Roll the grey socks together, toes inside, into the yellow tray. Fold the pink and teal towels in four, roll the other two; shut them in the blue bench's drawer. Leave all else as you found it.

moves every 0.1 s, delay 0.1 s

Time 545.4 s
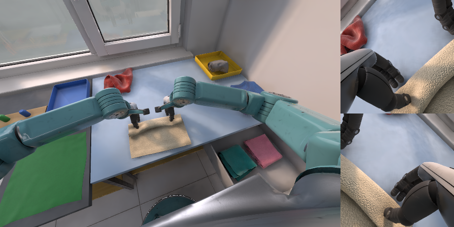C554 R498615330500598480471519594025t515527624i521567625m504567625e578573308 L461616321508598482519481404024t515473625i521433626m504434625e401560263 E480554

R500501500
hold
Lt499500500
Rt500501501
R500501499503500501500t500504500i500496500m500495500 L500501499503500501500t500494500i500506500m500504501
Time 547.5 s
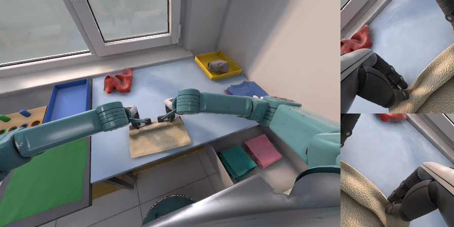C554 R498616328496600492470506595001t515533625i521549625m504551626e581575306 L462616319506600494520493402000t515465624i522450625m503450625e399561261 E480554

R500503499t501517495i499491496 Lm501505498
hold
R500503500 L500502500
R499502504 L498501504500499500500
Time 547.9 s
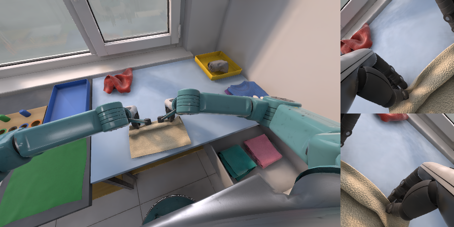C554 R498616328496600492470506595001t515535625i521550626m504551627e581575306 L462616319506600494520493402000t515465624i522450625m504450625e399561261 E480554

R497501509500499499500 L497500509500498500500
R494500516500497500500 L494499515500497500500
R492500522500496500500 L493498519500497500500
R492499524501497500500e493492507 L493498521500497500500
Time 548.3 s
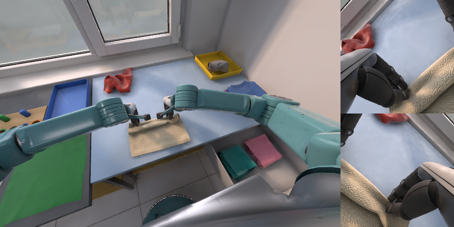C554 R497615332497600492468507594001t515535625i521550625m504550626e580575307 L460616323506600494523493403000t515465624i521451625m504450625e400561262 E480554

R492499524501498500500 L492499521501497500500
R492500523501498501500 L492500522
R492501523501498501500 L492500522502498501500
R492500524502498501500 L493500521
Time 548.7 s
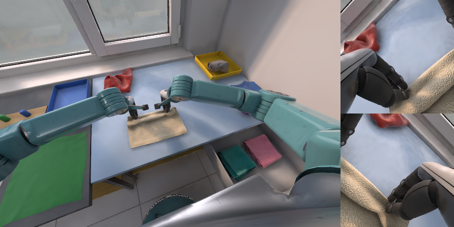C554 R493615342497600492465506593000t515535625i521550625m504550626e576572310 L457616332507600495526494404000t515465624i521451625m504450625e403560264 E480554

R492500523 L493500521501498500500
R492500523501498501500 L492500521501498500500e507495507
R492500522502498501500 L493500520503498501500
R494499517505498502500 L495498512508499503500
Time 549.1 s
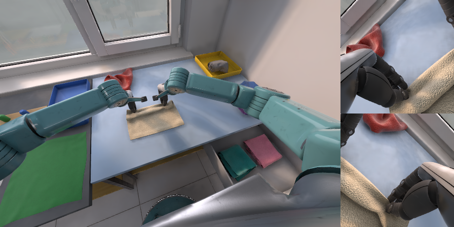C554 R490615352496600494462504592000t515535625i521550625m504550626e572571311 L453615341506600497529495404000t515465624i521451625m504450626e406559266 E480554

R497497511509499503500 L499495503512500504500
R500496504513500505500 L501494496515500504500
R502495497515500507500 L502495494515500504500
R503495492516500507500e519508490 L503496491515500505500
